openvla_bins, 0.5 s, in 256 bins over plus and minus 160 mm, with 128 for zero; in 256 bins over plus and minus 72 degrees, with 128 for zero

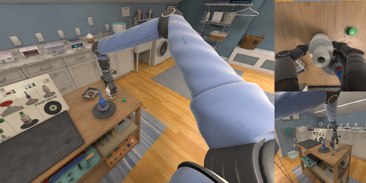R -233 -16 906, 1 76 65, 64 49 -59, 65, tips 0 -44 176, 15 44 178, -15 44 178. Camera 1429, 0 -76 -65

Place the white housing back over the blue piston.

126 97 89 128 95 100 85 128 128 128 128 128 128 128 128 128
